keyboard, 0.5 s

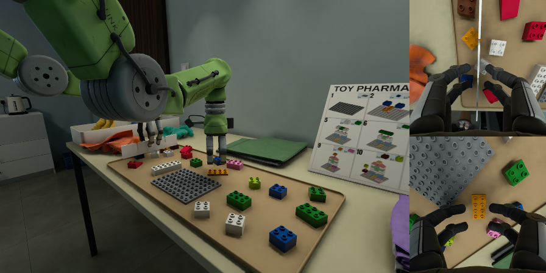R 29 223 581, 0 100 0, 2 0 100, 37, tips 18 -27 131, 18 26 131, -18 26 131, -18 -26 131. L -219 203 764, 0 100 0, 70 0 -72, 26, tips 18 21 146, 18 -21 147, -18 -21 147, -18 21 147. Base. Camera 1031, -1 24 97, 100 3 0

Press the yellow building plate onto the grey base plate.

R> x1 L> d1 x15 thumb 0 -8 0 index 0 9 0 middle 0 9 0 ring 0 -9 0
